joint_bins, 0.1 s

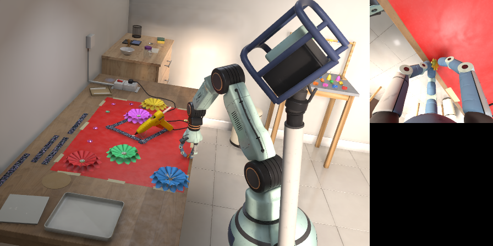R joints 56 33 103 13 39 -6, 248 -417 768, -2 0 -100, 51 -86 -1, 11, tips 0 -9 146, 21 12 147, -7 4 147. Torso joints 158. Base. Camera 222 1124 1722, 4 -89 -45, -99 -11 13

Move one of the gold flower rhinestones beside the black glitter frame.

128 128 128 128 128 128 14 128 128 128 127 127 128 128 128 128 128 128 128 128
